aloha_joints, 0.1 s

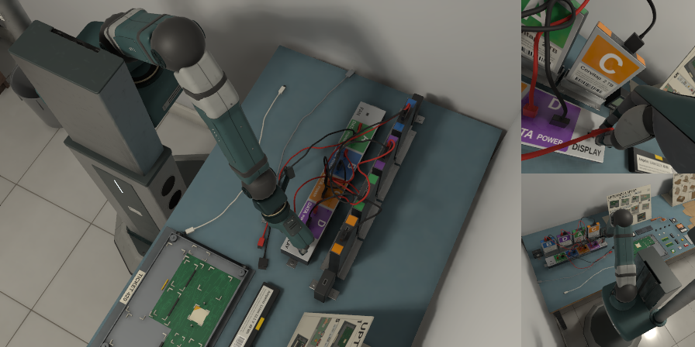R joints 108 45 109 -8 0, -98 -531 63, 2 6 -100, -31 -95 -6, 0, tips 13 35 126, 16 52 126, 6 44 67. Torso joints 686. Base. Camera -520 -782 1431, 35 28 -89, 49 -87 -7
[1.888, 0.789, 1.910, -0.142, -0.003, 0.00, 0.013, 0.035, 0.126, 0.016, 0.052, 0.126, 0.006, 0.044, 0.067, 0.686, 0.000, 0.000, 0.000]

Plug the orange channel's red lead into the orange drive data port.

[1.883, 0.777, 1.912, -0.132, -0.006, 0.00, 0.015, 0.047, 0.123, 0.018, 0.044, 0.123, 0.006, 0.044, 0.067, 0.686, 0.000, 0.000, 0.000]
